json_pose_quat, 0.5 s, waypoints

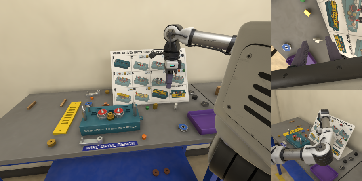R 697 -32 138, 0 0 -100, 98 -22 0, 40. Base. Camera 143 184 412, 88 -9 -47, -11 -99 -1
{"arm": {"position": [0.697, -0.032, 0.138], "rotation": [0.001, 0.781, 0.624, -0.002], "gripper": 0.040}, "base": [0.000, 0.000, 0.000]}

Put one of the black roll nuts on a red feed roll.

{"arm": {"position": [0.746, -0.192, 0.137], "rotation": [0.004, 0.666, 0.746, -0.002]}}
